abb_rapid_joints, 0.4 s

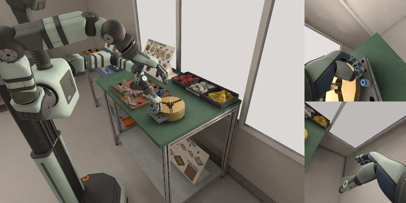R joints 168 24 26 92 44 -36 -29, 525 -249 458, 0 0 -100, 100 0 0, 81, tips 13 -10 103, 18 89 104, 3 89 105, -11 90 102. L joints 78 40 93 96 47 15 -86, 547 95 83, 2 -2 -100, -74 67 -3, 8, tips 13 -27 104, 21 -48 105, 6 -49 105, -9 -36 47. Torso joints 797. Base. Camera 515 -851 762, 1 84 -54, 100 -6 -7
T_ROB_R: MoveAbsJ [168.4,24.0,25.7,92.0,44.4,-35.7,-28.9], vmax, fine, tool0;
T_ROB_R: g_MoveTo 80.6;
T_ROB_R: Set_thumb [12.5,-10.3,103.3];
T_ROB_R: Set_index [17.8,89.0,104.3];
T_ROB_R: Set_middle [3.3,89.5,105.3];
T_ROB_R: Set_ring [-10.5,89.9,102.2];
T_ROB_L: MoveAbsJ [78.0,40.3,93.3,95.7,46.9,15.4,-86.0], vmax, fine, tool0;
T_ROB_L: g_MoveTo 8.1;
T_ROB_L: Set_thumb [13.1,-27.4,103.8];
T_ROB_L: Set_index [20.8,-47.7,105.1];
T_ROB_L: Set_middle [5.7,-48.5,104.8];
T_ROB_L: Set_ring [-8.5,-36.0,46.9];
Set_torso [797.0];
Set_base [0.0,0.0,0.0];

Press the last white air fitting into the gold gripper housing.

T_ROB_L: MoveAbsJ [76.8,40.2,92.5,95.2,44.8,15.8,-87.3], vmax, fine, tool0;
T_ROB_L: g_MoveTo 0.0;
T_ROB_L: Set_thumb [15.2,-40.9,99.1];
T_ROB_L: Set_index [17.9,-39.2,101.6];
T_ROB_L: Set_middle [4.8,-43.8,102.5];
T_ROB_L: Set_ring [-8.5,-36.0,46.8];
Set_base [-0.1,-0.1,0.0];
